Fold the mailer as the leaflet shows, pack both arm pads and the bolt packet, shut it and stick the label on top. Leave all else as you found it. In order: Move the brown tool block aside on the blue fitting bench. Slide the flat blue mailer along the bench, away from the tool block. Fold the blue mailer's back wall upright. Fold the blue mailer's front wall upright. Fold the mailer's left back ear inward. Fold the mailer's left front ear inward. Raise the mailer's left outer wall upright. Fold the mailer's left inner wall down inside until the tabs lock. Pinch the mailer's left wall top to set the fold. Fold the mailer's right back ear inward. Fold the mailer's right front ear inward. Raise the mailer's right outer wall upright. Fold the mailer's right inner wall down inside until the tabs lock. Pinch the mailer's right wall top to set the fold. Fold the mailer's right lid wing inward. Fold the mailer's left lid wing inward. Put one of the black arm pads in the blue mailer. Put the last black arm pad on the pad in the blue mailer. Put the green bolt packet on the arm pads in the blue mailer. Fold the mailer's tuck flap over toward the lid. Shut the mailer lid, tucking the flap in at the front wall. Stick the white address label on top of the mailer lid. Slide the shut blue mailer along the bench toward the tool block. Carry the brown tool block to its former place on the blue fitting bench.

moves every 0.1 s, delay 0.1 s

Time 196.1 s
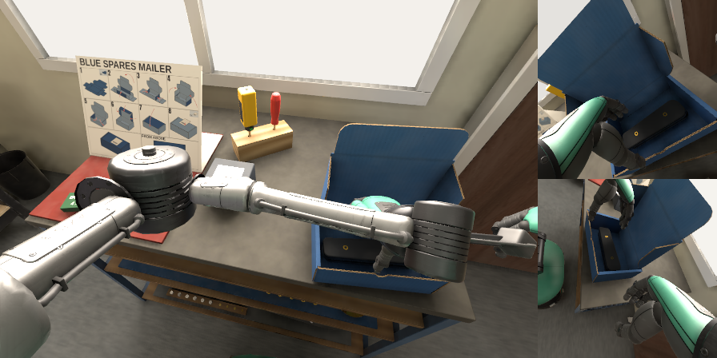C549 R611603293511599487436517575042t515518624i521575626m504575625r488576622l472577609e626513209 L547605302501600500491500400085t515503625i521403626m504403626r488403622l472402606e462563300 E508541

L447496505499499501500e449498504
L449499518499499501500e445496501
L450500526499498501500e443493498
L451501528e443491494
L451500528500498500500e444490489
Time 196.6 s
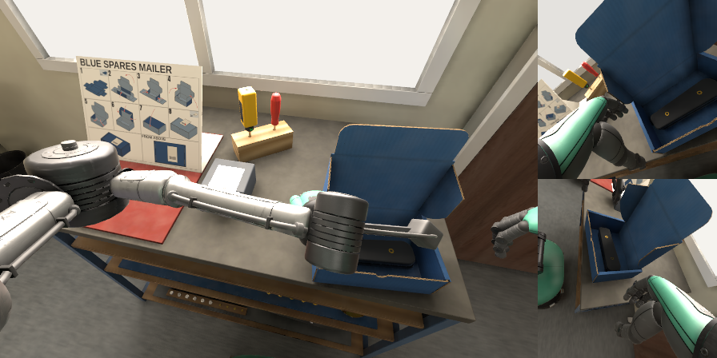C549 R611603293511599487436517575042t515518624i521575626m504575625r488576622l472577609e626513209 L521603306500600500493500400085t515503625i521403626m504403626r488403622l473402606e436561302 E508541

L452500528e446489484
L452500527500498500500e449488480
L452500527e452491476
L452500528500498500500e455492473
L452500528
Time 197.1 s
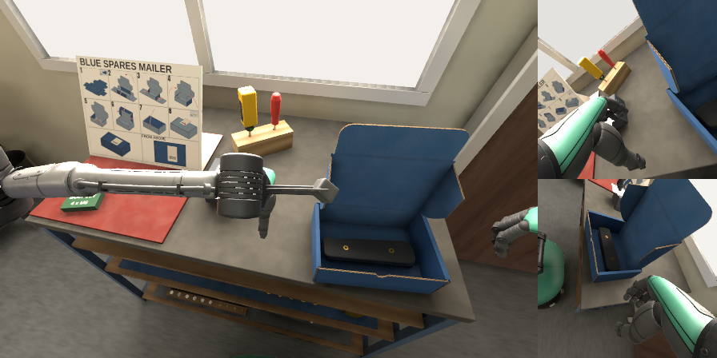C549 R611603293511599487436517575042t515518624i521575626m504575625r488576622l472577609e626513209 L496603320500600500495500400085t515503625i521403626m504403626r488403622l473402606e409556293 E508541

L452499528500498500500
L451500527
L452500527500498500500
L452500527
L451500526500498500500
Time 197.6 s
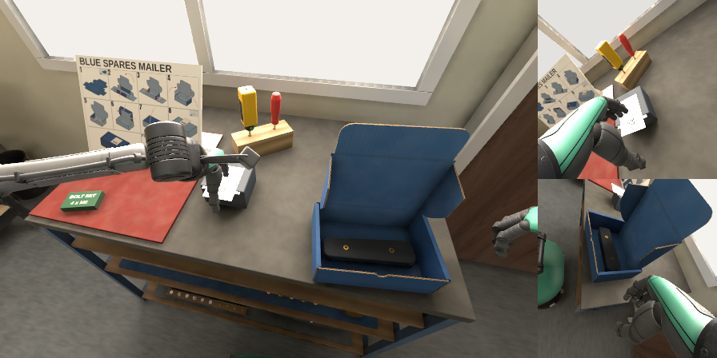C549 R611603293511599487436517575042t515518624i521575626m504575625r488576622l472577609e626513209 L471602335500600500498500400085t515503625i521403626m504403626r488403622l473402606e390550278 E508541

L449501524
L448501521501498500500
L448502517
L447502513500498501500
L446503510500498500500
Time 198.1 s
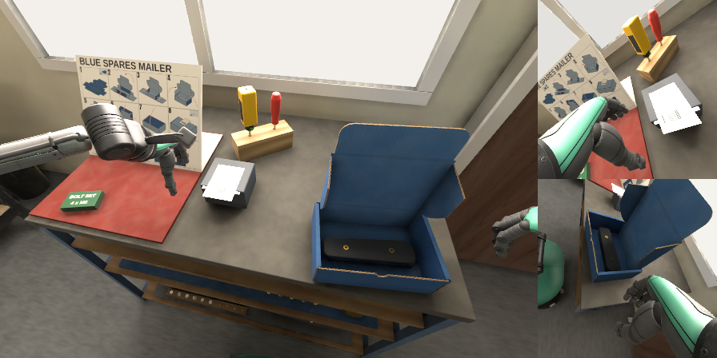C549 R611603293511599487436517575042t515518624i521575626m504575625r488576622l472577609e626513209 L445603346500600500501500400085t515503625i521403626m504403626r488403622l473402606e381544264 E508541

L445504507500498500500
L445505503
L445504501501498500500
L445505499
L445505499500498500500
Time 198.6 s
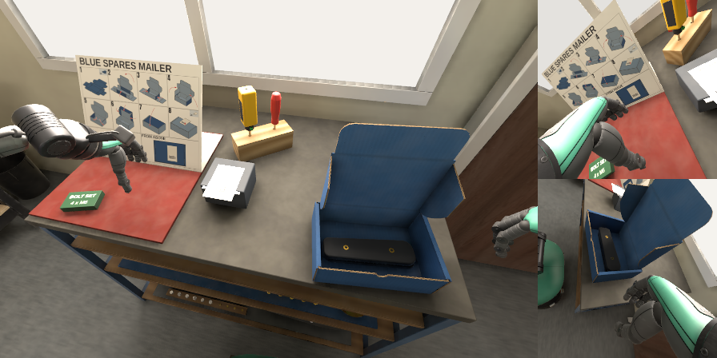C549 R611603293511599487436517575042t515518624i521575626m504575625r488576622l472577609e626513209 L416605349500600500504500400085t515503625i521403626m504403626r488403622l473402606e376538252 E508541

L445505499
L445505499500498500500
L445506499
L448510499500498501500
L453514499
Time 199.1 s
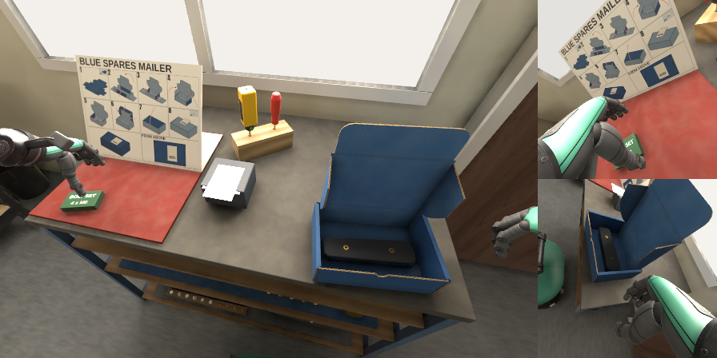C549 R611603293511599487436517575042t515518624i521575626m504575625r488576622l472577609e626513209 L388608348501600500507500400085t515503625i521403626m504403626r488403622l473402606e375534245 E508541

L470522499500499500500
L487526500
L498518500
hold
L500500500
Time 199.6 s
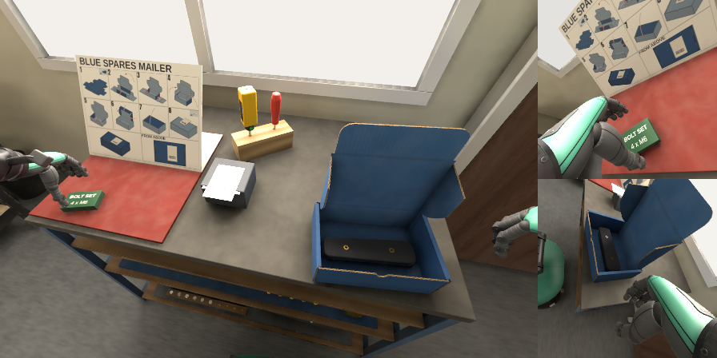C549 R611603293511599487436517575042t515518624i521575626m504575625r488576622l472577609e626513209 L374618348501600500508500400085t515503625i521403626m504403626r488403622l473402606e375536247 E508541

hold
L500501500t500499500i500502500m500502500r500501500l500502501
L498509501t500497500i500504500m500504500r500504500l500504502
L496517501
L497523501t500497500i500503500m500504500r500504500l500504502
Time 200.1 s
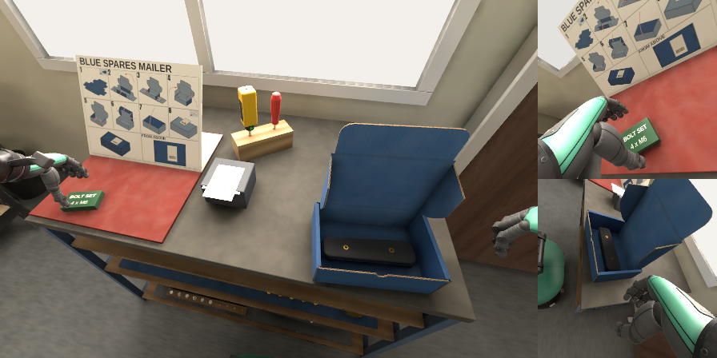C549 R611603293511599487436517575042t515518624i521575626m504575625r488576622l472577609e626513209 L374619348500600500508500400082t515502625i521405626m504405626r488404622l473404607e375537247 E508541

L498523500t499497500i500503500m500504500r500504500
L499521500i500503500
L499517500t500497500
L500511500t500496500i500502500m500501499
Lt500501500i500501500m500500499
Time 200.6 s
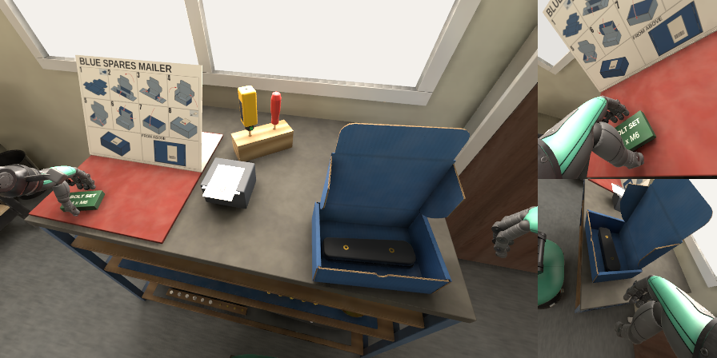C549 R611603293511599487436517575042t515518624i521575626m504575625r488576622l472577609e626513209 L373630349500600500508500400072t515497625i521410626m504410626r488409622l472408608e376541251 E508541

Lt500499500m500501500
Lt500490500i500505500m500503500
Lt500498500i501503500m500502501r500503500l500502501
L499498500t500498499i501504499m500505500r500504500l500507501
L499497500t500499499i500504500m500505500r500504500l500506501
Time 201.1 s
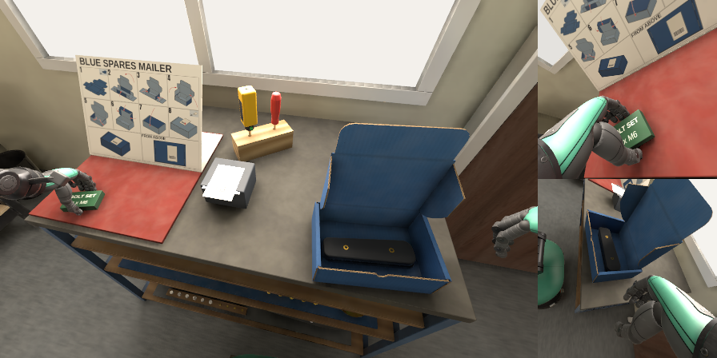C549 R611603293511599487436517575042t515518624i521575626m504575625r488576622l472577609e626513209 L373632349500600500508500400062t515491625i521414626m504413625r488410622l472409608e377541252 E508541

L500497500i500505500m500505500r500504500l500503500
Lt500495500i500505500m500505500r500504500l499498499
Lt500495500i500505500m500505500r500505500l499497498
Lt500495500i500505500m500505500r500505500l499494498
Lt500499500i500501500m500501500r500505500l499492498
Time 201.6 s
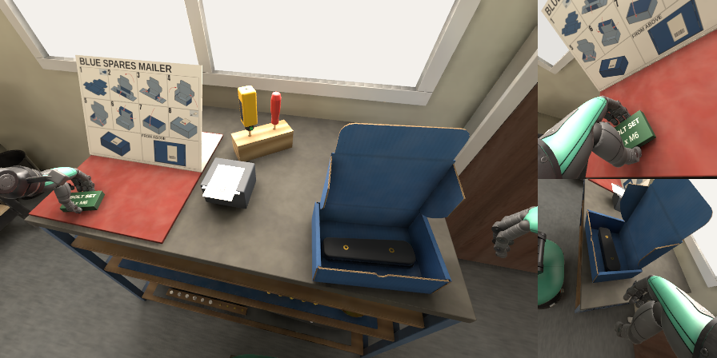C549 R611603293511599487436517575042t515518624i521575626m504575625r488576622l472577609e626513209 L373631349500600500508500400053t515488624i521420625m504420625r488417622l473418611e376541251 E508541

Lt500495500i500502500r500507500
Lt500490499i500503499m500502499
Lt500487499i500505499r500502499
Lr500502499
L500498500t500487499i500506500m500504500
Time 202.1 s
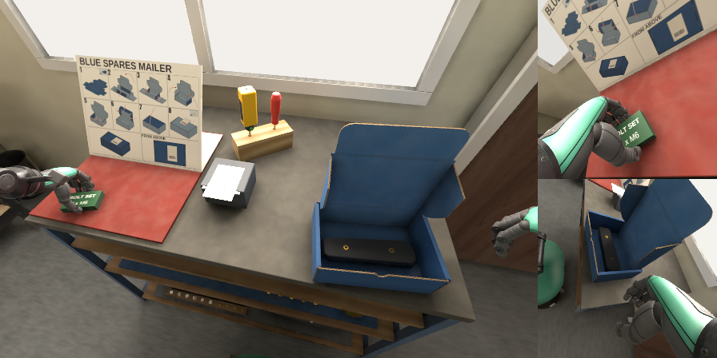C549 R611603293511599487436517575042t515518624i521575626m504575625r488576622l472577609e626513209 L373631349500600500508500400051t516487624i521421625m504421625r487422622l472410609e376541251 E508541

L500488500r500502500
L500477500
L500472500m500504499
L500474499
L500484499
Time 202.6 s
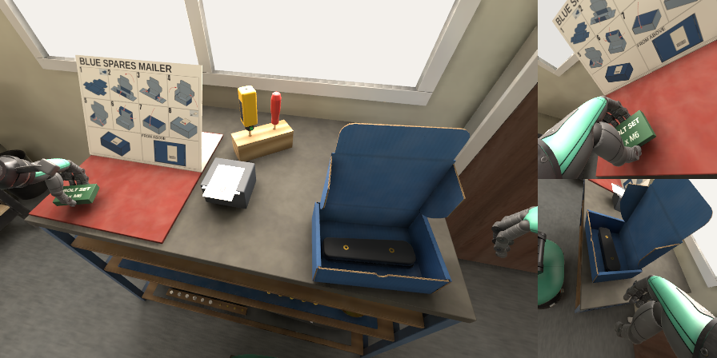C549 R611603293511599487436517575042t515518624i521575626m504575625r488576622l472577609e626513209 L373622349500600500508500400050t516487624i521421625m504421626r487422622l472410609e376538249 E508541

hold
hold
hold
hold
L500484500
L504469500t499488498
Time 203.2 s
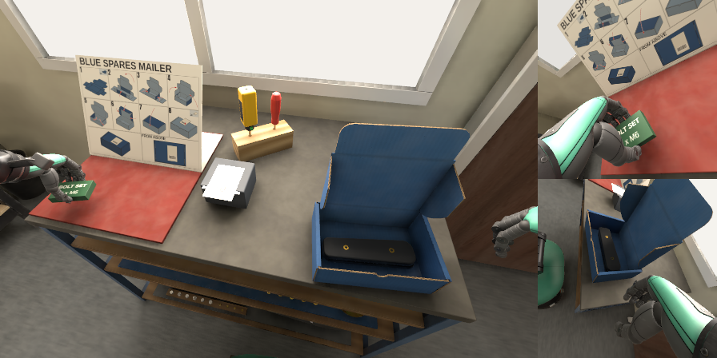C549 R611603293511599487436517575042t515518624i521575626m504575625r488576622l472577609e626513209 L373619348500600500508500400050t516487624i521421625m504421625r487422622l472410609e375537247 E508541

L520465501
L539473500500501500500
L551483501500502500500
L554491501
L556496501500502500500
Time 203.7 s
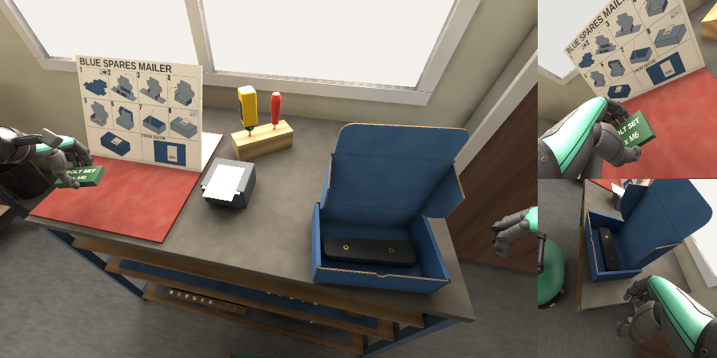C549 R611603293511599487436517575042t515518624i521575626m504575625r488576622l472577609e626513209 L389606349500600500507500400050t515487624i521421625m504421625r487422622l472410609e375533244 E508541

L557496501500502500500
L556497501
L556496501500502499500
L556496499
L557496497499502500500
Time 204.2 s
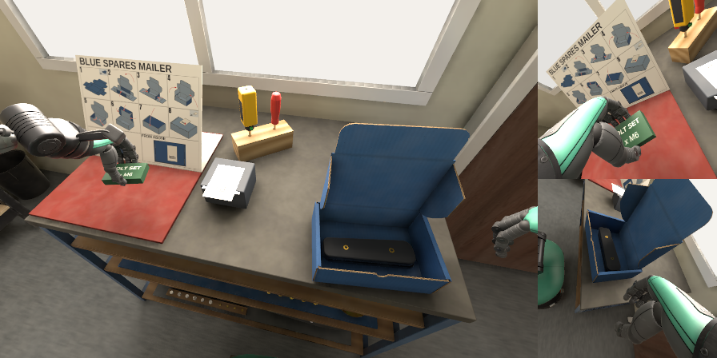C549 R611603293511599487436517575042t515518624i521575626m504575625r488576622l472577609e626513209 L418604349500600500504500400050t515487624i521421625m504421625r487422622l472410609e376538251 E508541

L556497495499502500500
L555498492500502500500e511513525
L555498488500502500500e512511525
L554497484500502500500e513511525
L553499480500502500500
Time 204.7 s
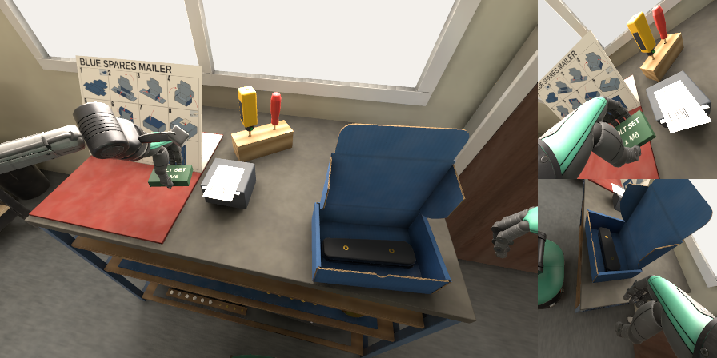C549 R611603293511599487436517575042t515518624i521575626m504575625r488576622l472577609e626513209 L447603346500600500501500400050t515487624i521421625m504421625r487422622l472410609e381545264 E508541

L551499478500502500500
L550499475
L549499473500502500500
L549500472
L549500472499502500500e530516528
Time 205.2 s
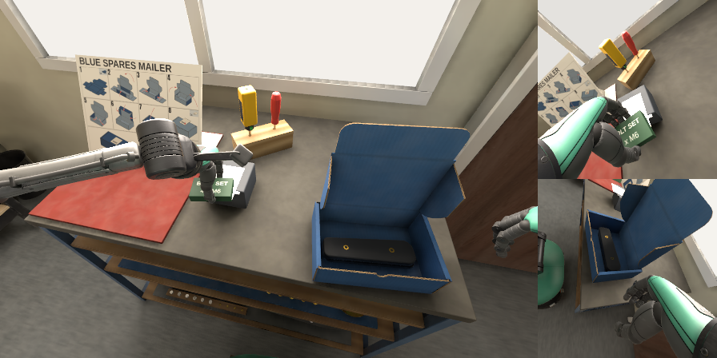C549 R611602293511599487436517575042t515518624i521575626m504575625r488576622l472577609e626513209 L473602333500600501498501400050t515487624i521421625m504421625r487422622l472410609e390553276 E508541

L549500472e536515529
L549499472500502500500t498488499
L548499472
L548500472500502500500
L548500472e550514521
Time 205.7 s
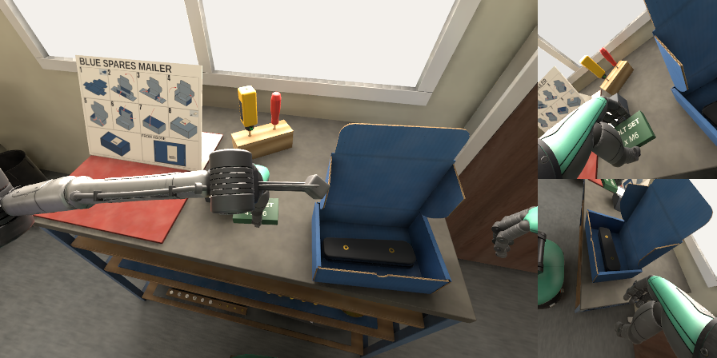C549 R611603293511599487436517575042t515518624i521575626m504575625r488576622l472577609e626513209 L498602319500600500496500400050t514487624i521422625m504421625r487421622l472410609e409562290 E508541

L549500472500502500500e553511518
L549499472500502500500e555510513
L549499472e556509508
L549500473500502500500t501488499e556505505
L550501477e555495506
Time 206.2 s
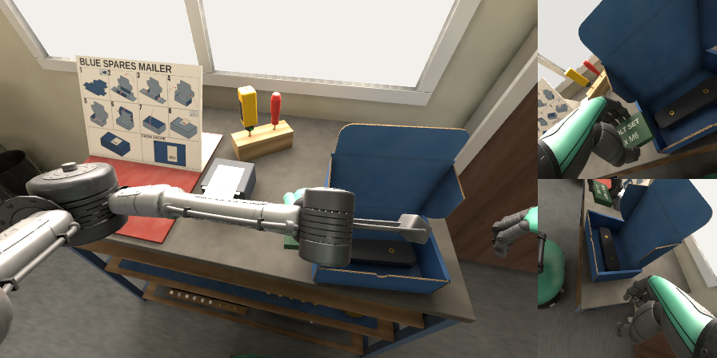C549 R611603293511599487436517575042t515518624i521575626m504575625r488576622l472577609e626513209 L523603305500600500493500400050t514487624i521422625m504421625r487421622l472410609e437569298 E508541

L552503487500501499500e553491504
L553505498e550493498
L552507510e544498493
L548511518e538502489
L536522521500501499500
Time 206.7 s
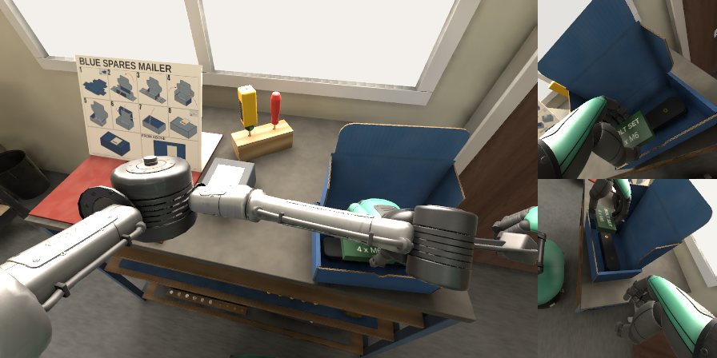C549 R611603293511599487436517575042t515518624i521575626m504575625r488576622l472577609e626513209 L550605302500600500492500400050t515487624i521422625m504421625r487421622l472410609e464566299 E508541

L522532519
L510537516
L503534511
L499525507
L498516503
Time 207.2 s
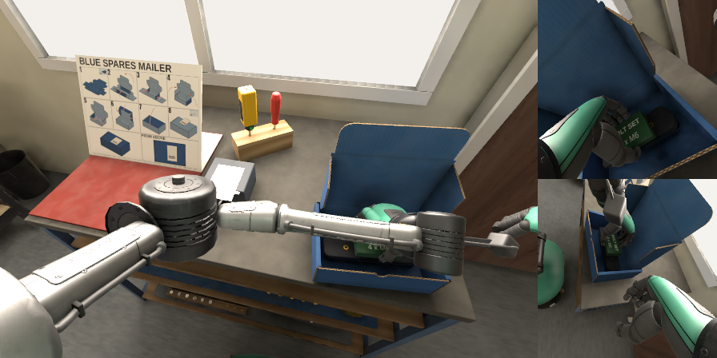C549 R611603293511599487436517575042t515518624i521575626m504575625r488576622l472577609e626513209 L559621310500600499491499400050t515487624i521422625m504421625r487421622l472410609e471570294 E508541

L499508501
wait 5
L499499500
hold
hold
hold
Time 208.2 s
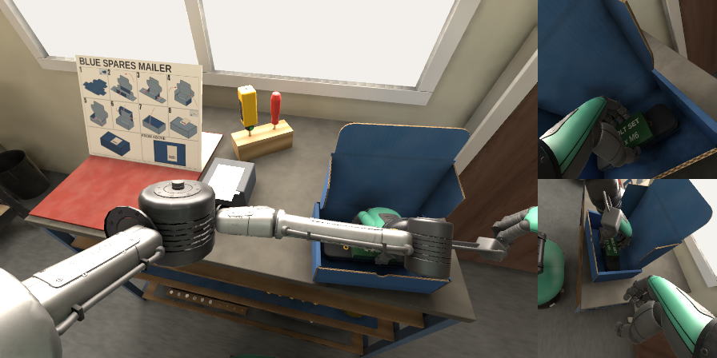C549 R611603293511599487436517575042t515518624i521575626m504575625r488576622l472577609e626513209 L559624311500600500491500400051t515488624i521422626m504421626r487421622l472410609e471572293 E508541

Lt500494500i500503500m500502500r500501500
Lt499500500i500501500m500501500r500501500
Lt500501500i500499500m500499500r500499500l500499500
Lt500501500i500498500m500498500r500498500l500498499
Lt500501500i500497500m500497500r500497500l500497499
Lt500502500i500497500m500497500r500497500l500496499
Lt500505500i500494500m500494500r500493500l500494498
Lt501503500l500497499
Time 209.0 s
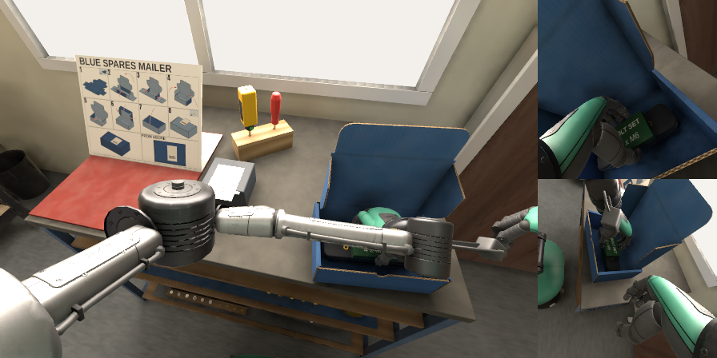C549 R611603293511599487436517575042t515518624i521575626m504575625r488576622l472577609e626513209 L559624311500600500491500400057t514490624i521418626m504418626r487418622l472408608e471572293 E508541

hold
Ll500502501
Ll500503501
Ll500504501
L500496500l500503501
L500488500l500502501
L500477499e502489505
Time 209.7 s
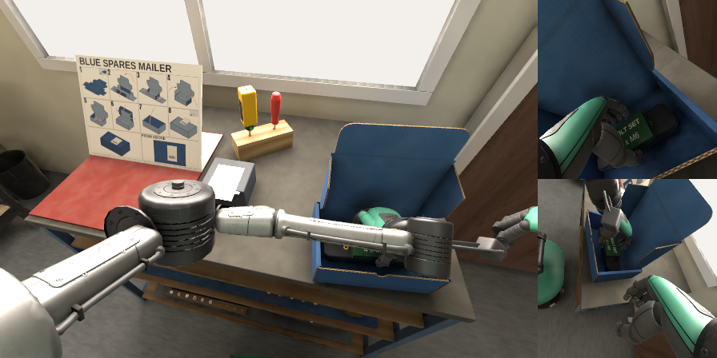C549 R611603293511599487436517575042t515518624i521575626m504575625r488576622l472577609e626513209 L559623311500600500491500400064t515493624i521414626m504414626r487413622l472410608e471572293 E508541

L499466497e502485507
L499455496501499500500e503476511
L499448497503499500500e505463515
L500444498505500500500e506449517
L500442499505500500500e506443514
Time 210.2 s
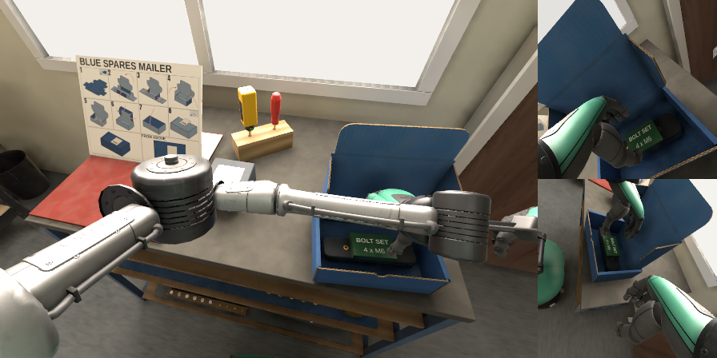C549 R611603293511599487436517575042t515518624i521575626m504575625r488576622l472577609e626513209 L559605310501600502492502400064t515493624i521414626m504414626r487413622l472411609e472562298 E508541

L500443500505500500500e504439510
L500442500506500500500e502437505
L500443500506500500500e502436499
L500442500506500500500e501436493
L500445505506500500500e498445491
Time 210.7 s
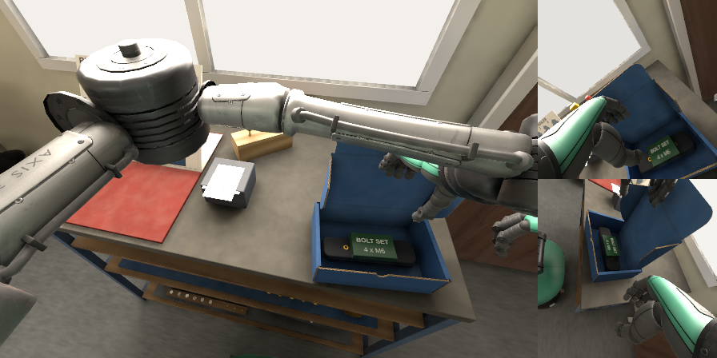C549 R611602293511599487436517575042t515518624i521575626m504575625r488576622l472577609e626513209 L559575310501599512492512401064t515493624i521414626m504414626r487413622l472411609e473530302 E508541

L501450514506500500500e497452488
L502465526504500500500e495470492
L504483538
L503499543501500500500
L503503540
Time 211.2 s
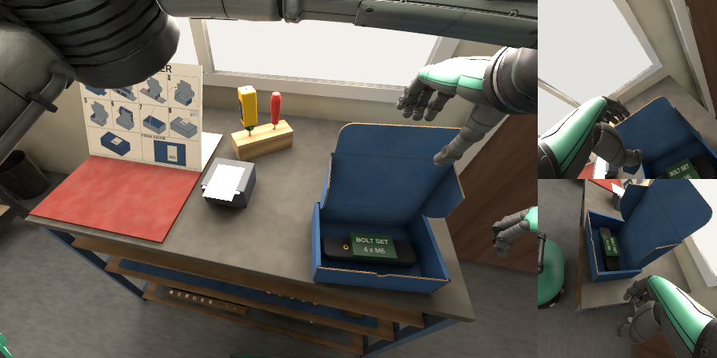C549 R611602293511599487436517575042t515518624i521575626m504575625r488576622l472577609e626513209 L560554320501598520491520402064t515493624i521414626m504414626r487413622l472411609e472511298 E508541

L502503528
L501502512
hold
hold
hold
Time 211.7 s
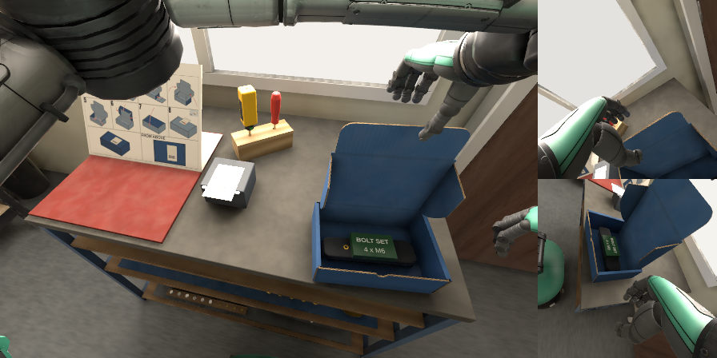C549 R611602293511599487436517575042t515518624i521575626m504575625r488576622l472577609e626513209 L561555331501598521491521403064t515493624i521414626m504414626r487413622l472411609e472513299 E508541

Rt500494500i500506500m500506500r500506500l500506500 L500502501t500495500i500504500m500505500r500504500l500503500
Rt500488500i500511500m500511500r500512500l500512500 L500503501499500500500
Rt500484500i500516500m500516500r500515500l500515498 L500504500t500495500i500504500m500505500r500504500l500503500
Rt500484500i500515500m500515500r500515500l500512497 L500503499t500496500i500505500m500505500r500505500l500504500
Rt500490500l500507497 L499504500499500500500t500496500m500505500r500505500l500504500
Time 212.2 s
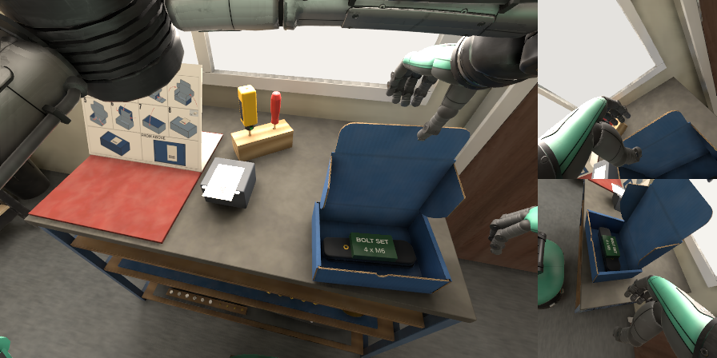C549 R611602293511599487436517575063t515508624i521586626m504586625r487587622l472590609e626513209 L561557331501598520492520402055t515488624i521417626m504418626r487417622l472414609e472514299 E508541

L499504500t500496500i500505500m500506500r500505500l500504500
L500504500499500500500t500496500i500505500m500506500r500505500l500504500
L500504500499500500500t500496500i500506500m500506500r500506500l500504500
L500504500t500496500i500506500m500506500r500506500l500504500
L500503500499500500500t499496500i500506500m500506500r500506500l500504500
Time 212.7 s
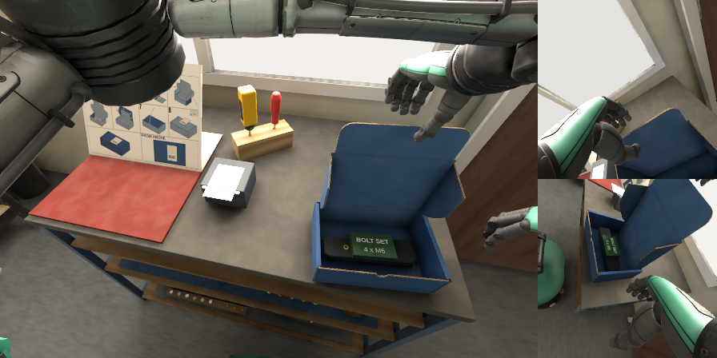C549 R611602293511599487436517575083t515498624i521596626m504596625r487596622l473594607e626513209 L560559331501598519492519402041t516483624i521425626m504427626r487425622l473421609e472515300 E508541

L500503500t499496500i500506500m500506500r500506500l500504500
L500504500499500500500t500496500i500506500m500506500r500506500l500504500
L500504500499500500500t500495500i500506500m500506500r500506500l500504500
L500504500t500495500i500506500m500506500r500506500l500504500
L500503500499500500500t500495500i500506500m500506500r500506500l500504500
